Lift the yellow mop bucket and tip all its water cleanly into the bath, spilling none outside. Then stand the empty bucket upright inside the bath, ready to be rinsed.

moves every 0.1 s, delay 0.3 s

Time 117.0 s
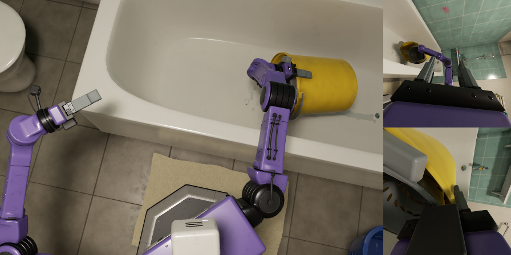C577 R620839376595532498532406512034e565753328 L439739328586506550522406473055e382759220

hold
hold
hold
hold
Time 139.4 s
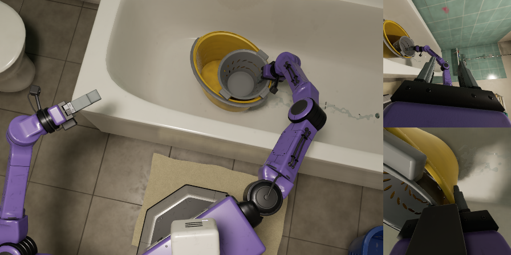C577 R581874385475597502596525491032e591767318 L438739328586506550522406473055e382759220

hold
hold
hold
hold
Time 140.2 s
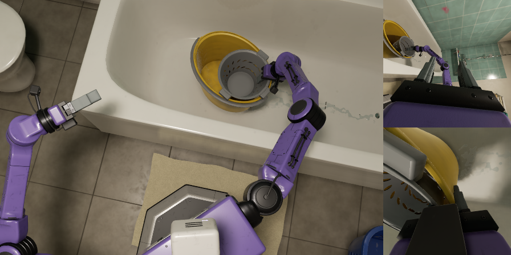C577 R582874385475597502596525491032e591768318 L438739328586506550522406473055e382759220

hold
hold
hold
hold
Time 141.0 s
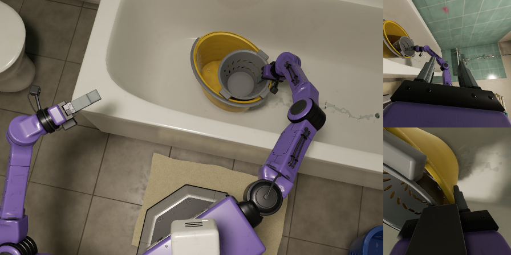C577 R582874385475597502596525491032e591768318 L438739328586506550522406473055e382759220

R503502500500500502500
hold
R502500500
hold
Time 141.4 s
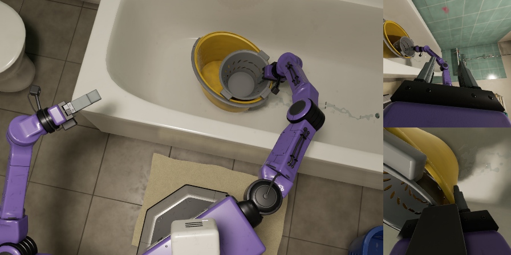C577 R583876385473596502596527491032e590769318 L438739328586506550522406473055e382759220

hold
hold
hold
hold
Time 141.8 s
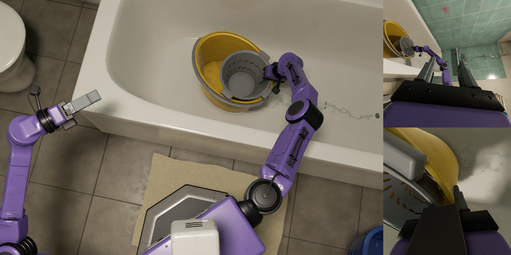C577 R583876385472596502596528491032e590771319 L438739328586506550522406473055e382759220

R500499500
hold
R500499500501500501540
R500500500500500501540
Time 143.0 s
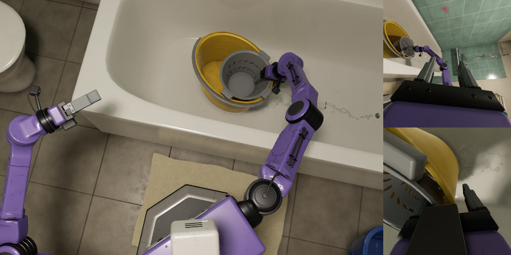C577 R583876385472596502596528491074e590771319 L438739327586506550522406473055e382759220

R514441499
R515435499
R514431498
R512430498
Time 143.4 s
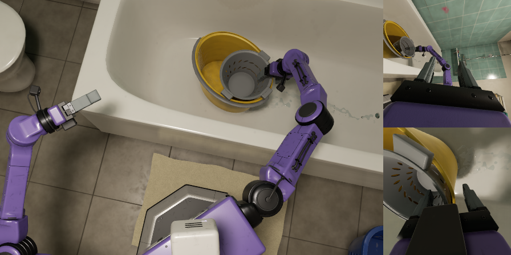C577 R586865385472596502596528491074e595765316 L438739327586506550522406473055e382759220

R510430498
R509433499
R508438499
R506449499
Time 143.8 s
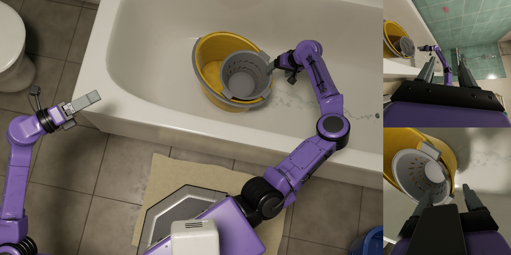C577 R590842384472596502595528491074e607762305 L438739327587506550522406473055e382759220

R503462499
R502477499
hold
hold
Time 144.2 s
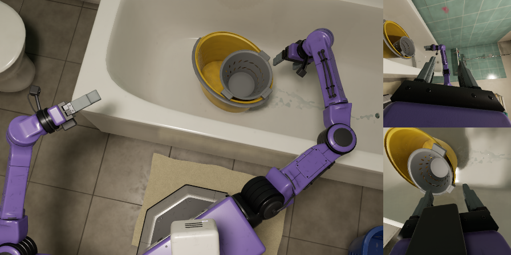C577 R593823384472596502596528491074e611767299 L438739327586506550522406473055e382759220

hold
hold
hold
hold
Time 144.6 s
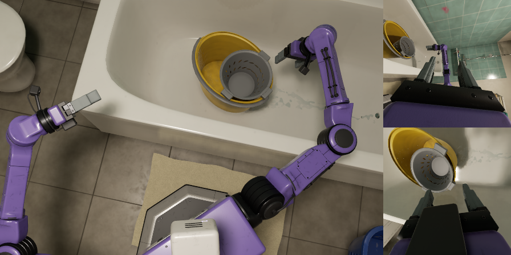C577 R593819384472596502596528491074e611767299 L438739327586506550522406473055e382759220

R499501500
R499502501
hold
hold
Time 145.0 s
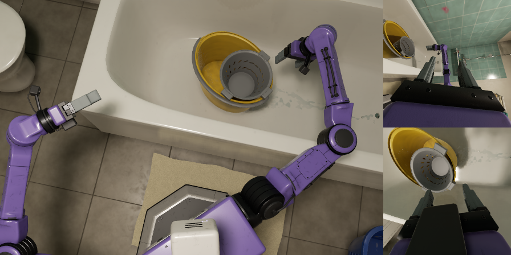C577 R593819384472596502596528491074e611767299 L438739327586506550522406473055e382759220

hold
hold
hold
hold
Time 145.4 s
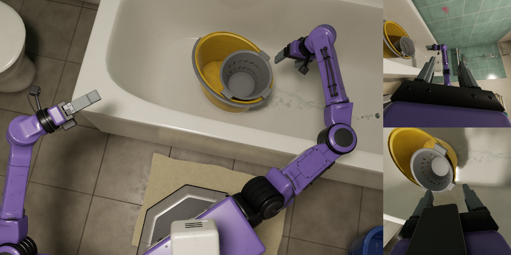C577 R593820384472596502596528491074e611766299 L438739327586506550522406473055e382759220

hold
hold
hold
hold
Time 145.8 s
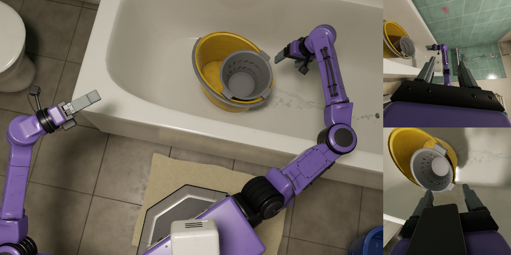C577 R593820384472596502596528491074e611766299 L438739327586506550522406473055e382759220

hold
hold
hold
hold
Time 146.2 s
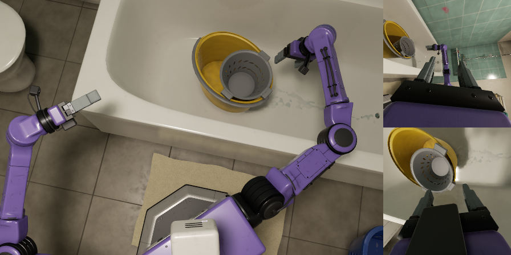C577 R593820384472596502596528491074e611766299 L438739327586506550522406473055e382759220

hold
hold
hold
hold
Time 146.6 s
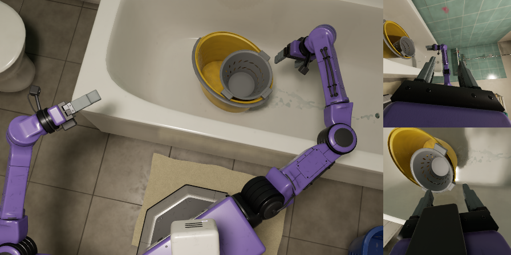C577 R593820384472596502596528491074e611766299 L438739327586506550522406473055e382759220

done
